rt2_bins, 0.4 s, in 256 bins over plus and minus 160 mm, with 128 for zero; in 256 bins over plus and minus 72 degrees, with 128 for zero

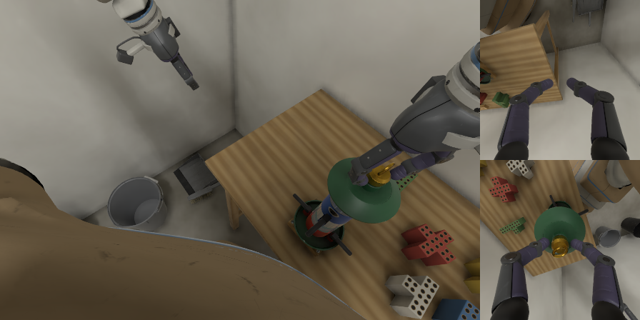R 279 -96 315, 0 0 -100, -54 84 0, 34, tips 0 -26 146, 0 25 146. L 424 302 232, 26 -22 -94, 64 77 0, 21, tips 0 19 146, 0 -19 146. Base. Head 23 60. Camera 79 28 592, 46 20 -87, 39 -92 0

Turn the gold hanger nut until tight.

0 129 128 129 128 128 206 186 128 128 128 128 128 128 128 128 128 128 128 128 212 128 128 128 128 128 128 128 128 128 128 128
